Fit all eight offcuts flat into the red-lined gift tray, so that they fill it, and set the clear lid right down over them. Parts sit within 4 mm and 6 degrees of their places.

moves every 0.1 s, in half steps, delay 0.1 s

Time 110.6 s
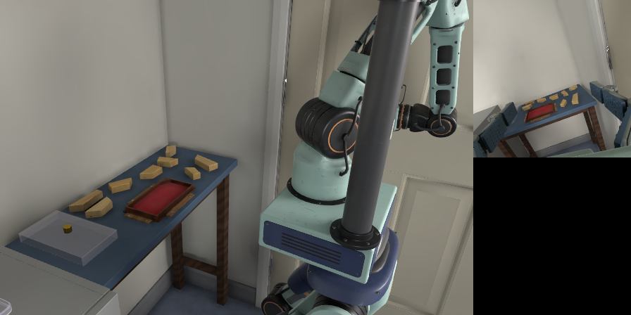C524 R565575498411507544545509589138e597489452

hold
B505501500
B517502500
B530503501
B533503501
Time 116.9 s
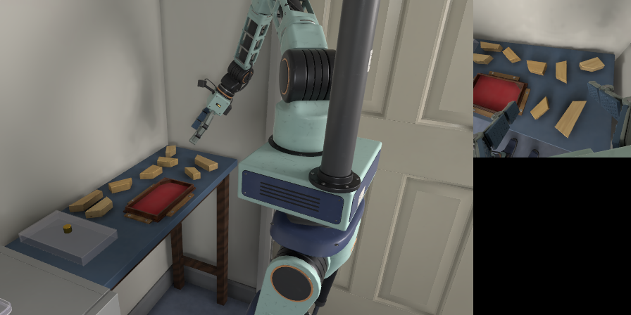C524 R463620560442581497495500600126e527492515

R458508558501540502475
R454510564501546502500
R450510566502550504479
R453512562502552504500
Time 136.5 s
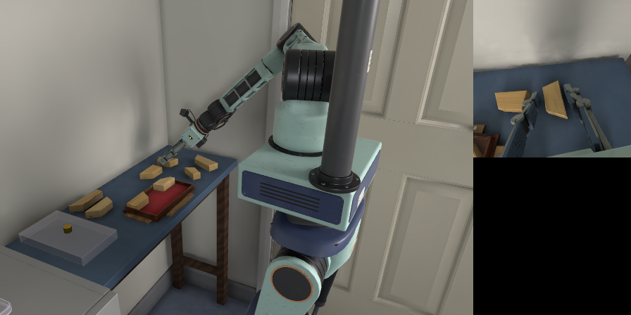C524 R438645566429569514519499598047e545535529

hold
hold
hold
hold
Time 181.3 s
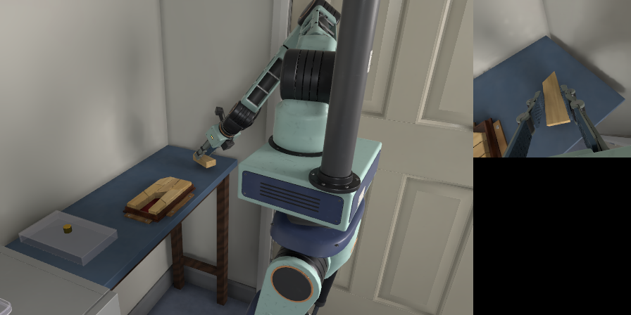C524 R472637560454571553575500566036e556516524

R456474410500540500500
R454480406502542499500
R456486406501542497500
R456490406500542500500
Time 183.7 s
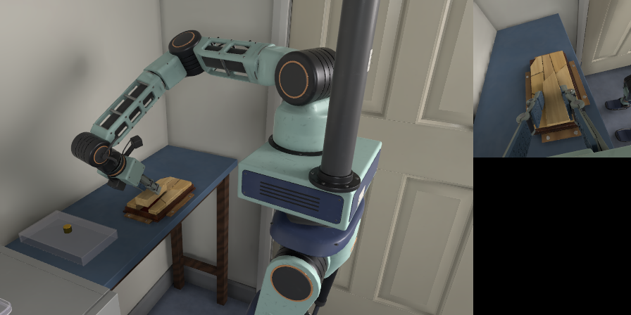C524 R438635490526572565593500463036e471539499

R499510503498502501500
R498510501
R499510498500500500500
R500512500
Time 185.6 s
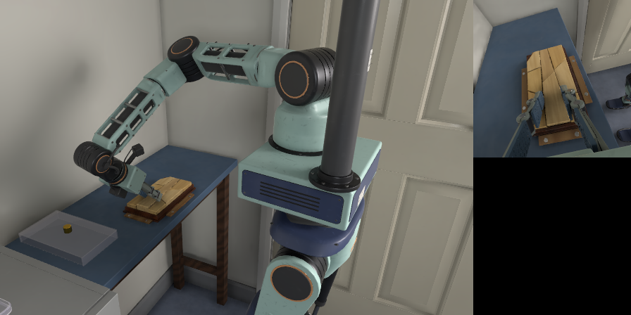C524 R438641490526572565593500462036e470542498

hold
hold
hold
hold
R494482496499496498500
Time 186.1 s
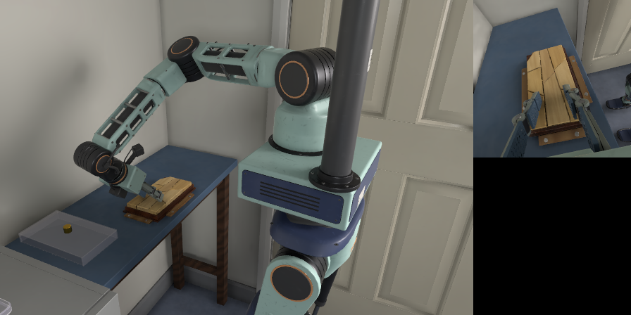C524 R438641490526572565593500462047e470542498

R485464487499492498500
R470456472500484500500
R455456458500476500500
R441464445500468500500e474480466
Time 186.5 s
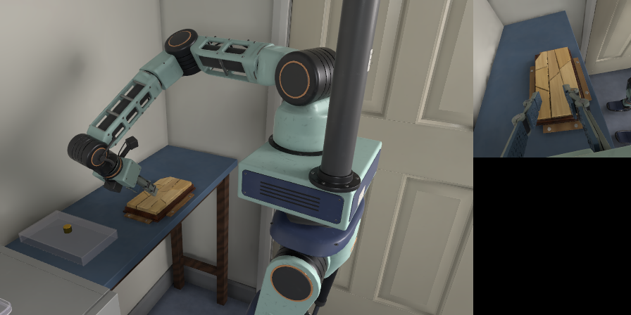C524 R433633486521572566596499471047e469538496

R431472438500462500500
R427480434500460500500
R427486434501460502500
R427494434501460502500
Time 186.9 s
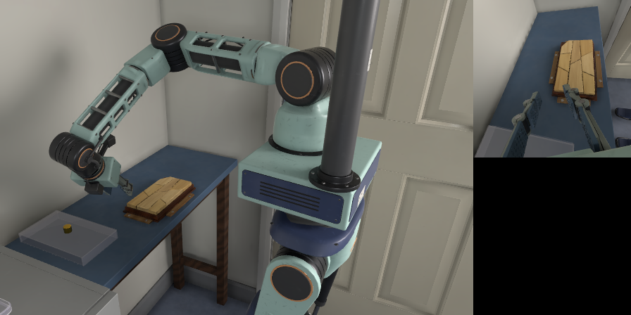C524 R418628472501572570600499499047e462534487

R430498435498460501500e477502458
R432502440498462501500
R442506447499466503500
R450510456499472503500
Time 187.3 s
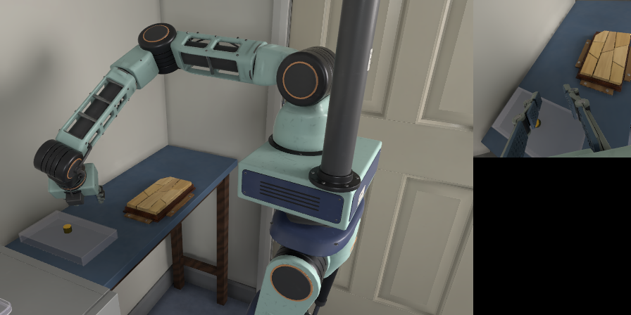C524 R403627458481572567596499527047e457533477

R461510467501478502500
R479512481500486500500
R489510490498492501500
R496506495
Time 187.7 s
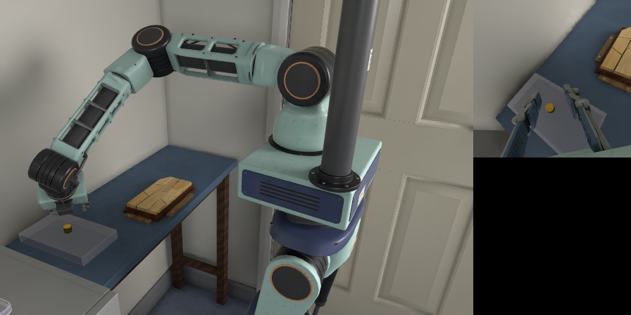C524 R396630452472572564591500541047e454534472

hold
hold
hold
R494492485500498500500
R489488470502496499500
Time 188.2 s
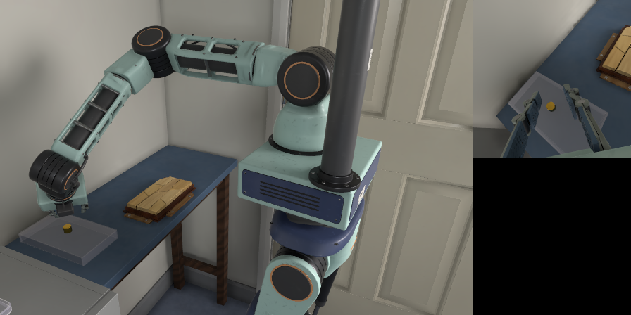C524 R396630452471572563591500541047e454534472

R493496475
R498510490
R500510500
hold
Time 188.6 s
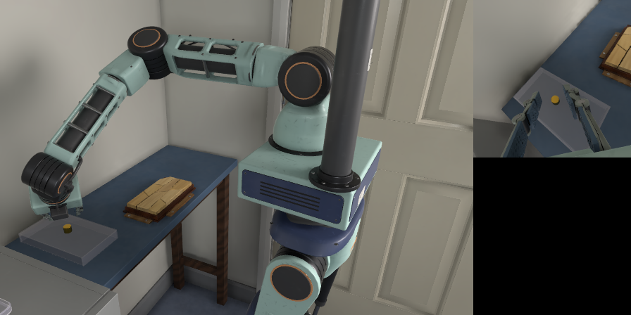C524 R394630447470571563590499543047e453534468

hold
hold
R498518505500500500487
R496536511
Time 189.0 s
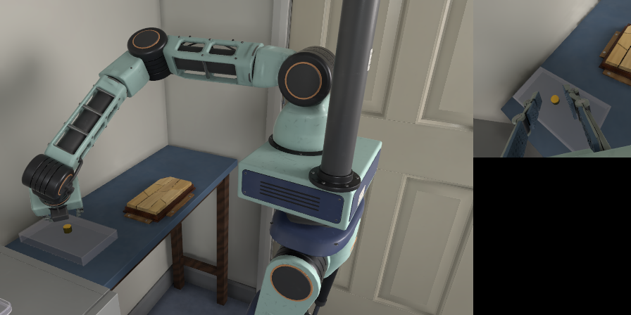C524 R394630447470571563590500543047e453535468

R495542509
R498538505
R501528502
R500518500
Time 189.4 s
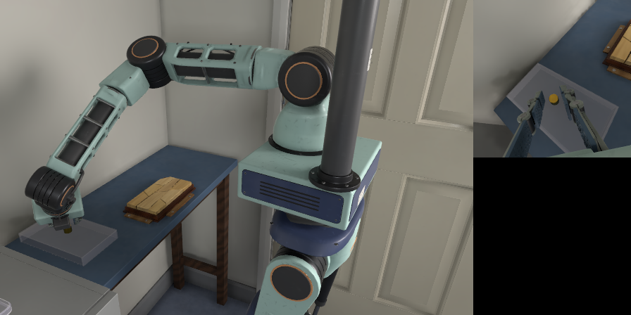C524 R393638449470571564590499543034e453540467

R498508501
hold
hold
R500500500500500500474
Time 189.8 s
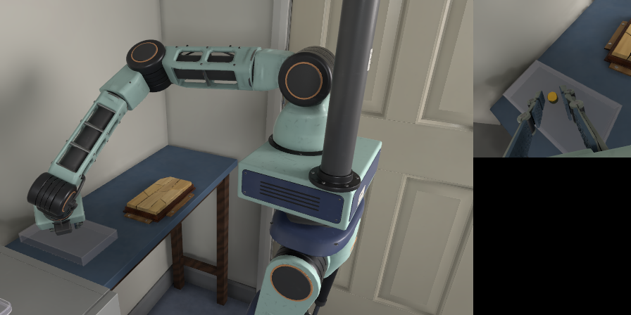C524 R393641449470571563590499543034e452541467

hold
hold
hold
hold
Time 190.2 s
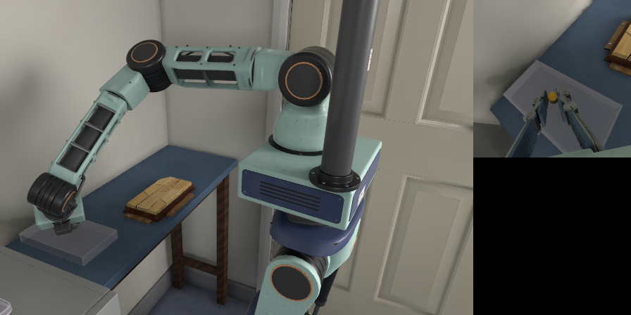C524 R393641449470571563590499543019e452541467

hold
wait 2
R507480506500494500500
R515462515500488500500
R526456530500478500500e525454561
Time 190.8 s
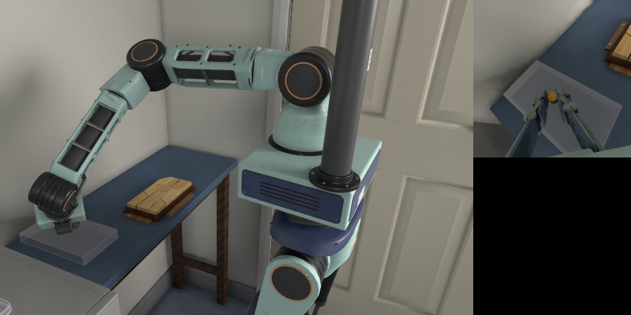C524 R394639449469571563589499545018e453540468

R538460542500468500500
R549466553500460500500
R554472559500456500500
R554480559499454498500
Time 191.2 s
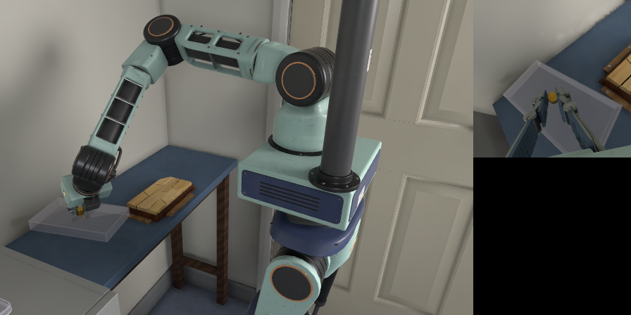C524 R402630458454571553576500565018e461527485

R557484560501452497500
R558488562502452499500
R557490560500452500500
R554492559499454498500
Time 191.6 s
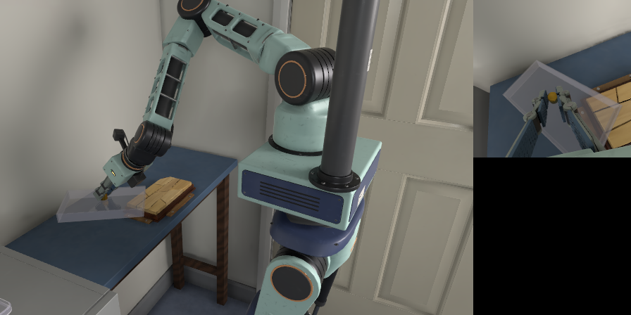C524 R414627471438571534548500588018e481513503

R555494561500452500500
R553498562500452500500
R553500562500452500500
R553502562500452500500
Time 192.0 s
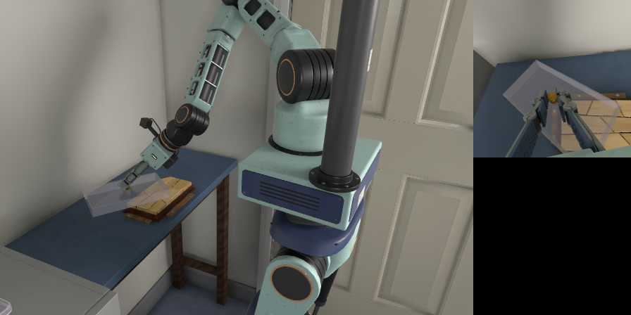C524 R427626484430571509512500599018e509504516

R553504560498452501500
R550508559498456501500
R544512555501460502500
R532514543501468502500
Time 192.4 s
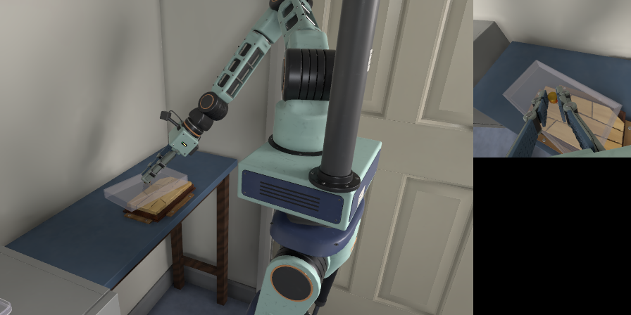C524 R439627496432572483476501597018e542510524

R525514533500478500500
R515514520500486500500
R507514510
R502508504
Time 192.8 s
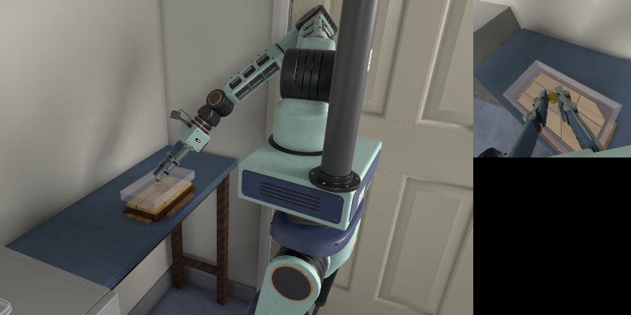C524 R445630504437571470458500591018e557524526

R501502502
R500500500500500500500
hold
hold
R500502500501500502500
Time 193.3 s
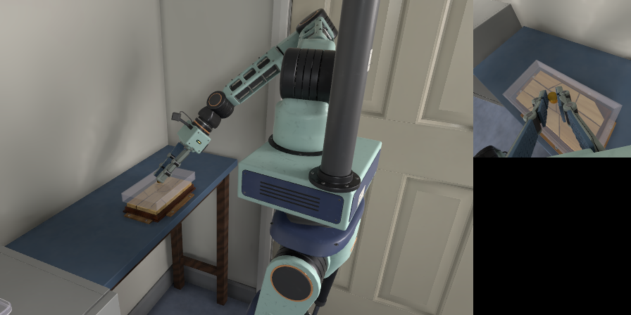C524 R445631504437571470457500590018e558525526

R500508500
R500510500
R500510500
R500510500
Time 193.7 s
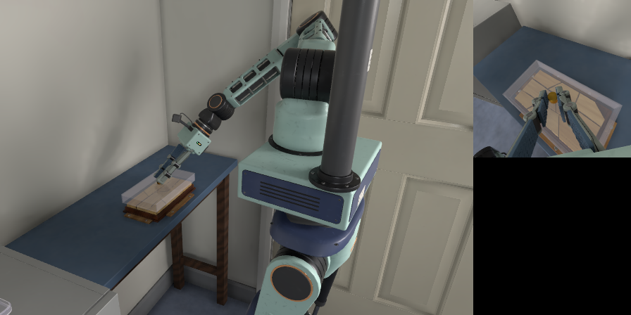C524 R445632504436571470457500590018e558527526

R500510500
R500510500
R502512499
R500512500
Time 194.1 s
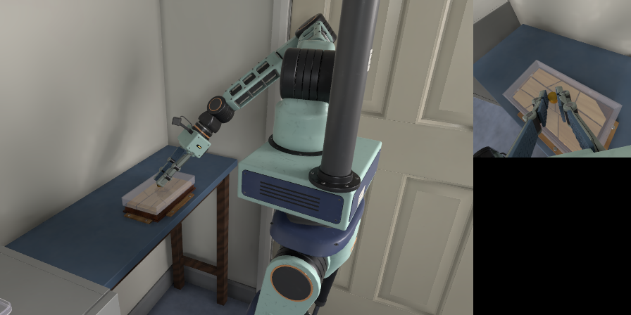C524 R445635504436571470457500590018e557529526

R500510500
R500510500
R500510500
R500510500
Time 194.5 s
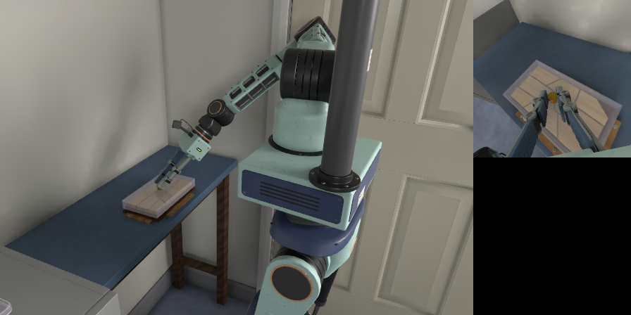C524 R445638504436571470457500590018e557531527

R500510500
R500510500
hold
R500500500500500500500
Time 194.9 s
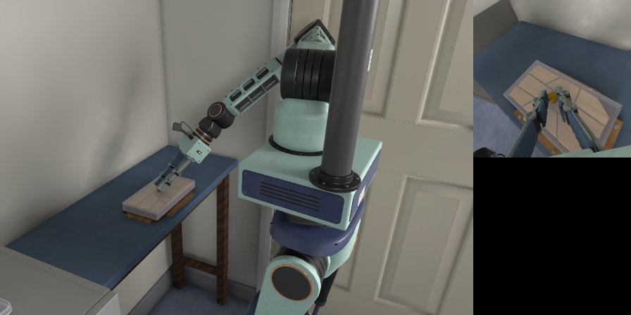C524 R445639504436571470457499590018e557533527

hold
hold
hold
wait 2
R500500500500500500523
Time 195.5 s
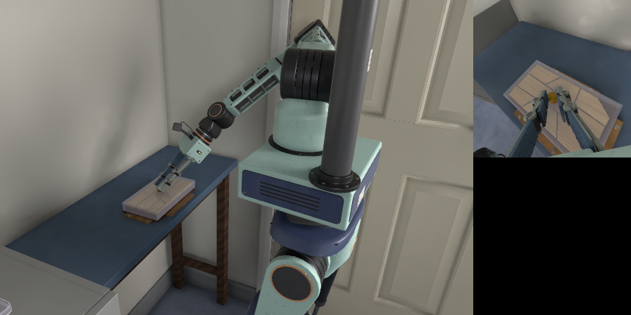C524 R445639504436571470457499590018e557533527

hold
hold
hold
hold
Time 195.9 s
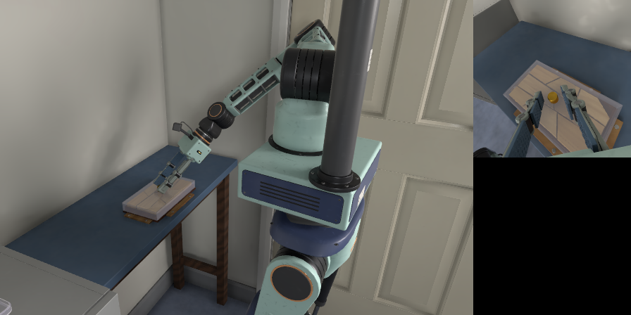C524 R445639504436571470457499590042e557533527

hold
R500498500502500499510
R503484501
R505466502500500500525
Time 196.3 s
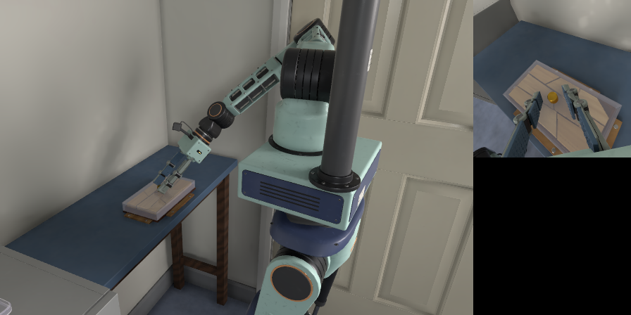C524 R445639505436571471457499590048e557532527

R516450506
R525440513499500498522
R535436515
R540442517498498501500
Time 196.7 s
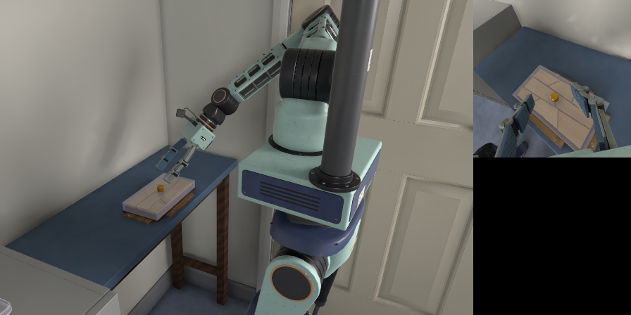C524 R449627507437572471457499590079e561523525

R539454518
R533466516e548494481
R523478512e531496486
R514488507e518500492
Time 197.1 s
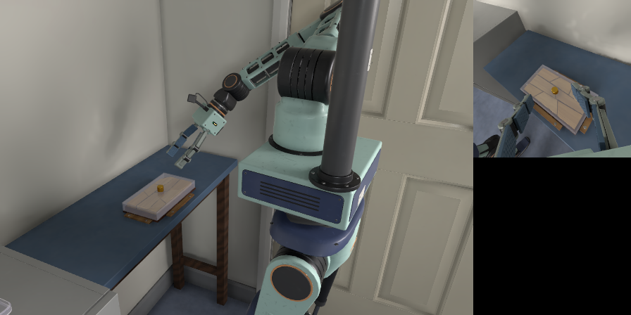C524 R457618510436571470457499590079e572517520

Re507500497
R501500502
hold
hold
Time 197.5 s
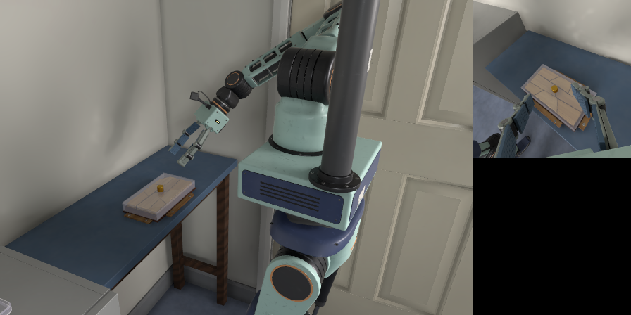C524 R458617511436571470457499590079e574517519

hold
hold
hold
hold
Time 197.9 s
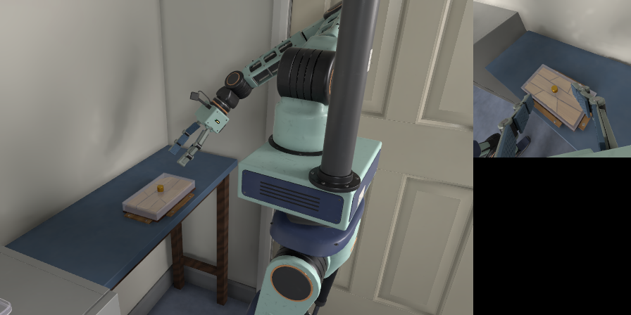C524 R458617511436571470457499590079e574517519

hold
hold
hold
hold
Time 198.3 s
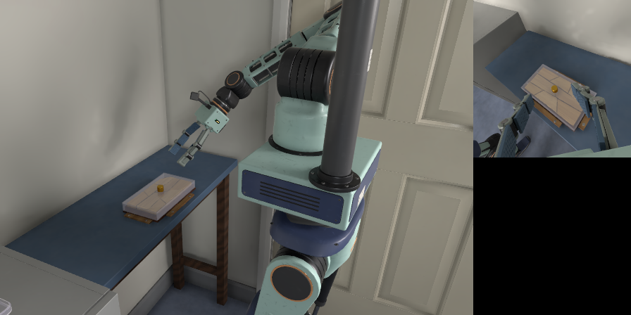C524 R458617511436571470457499590079e574517519

done
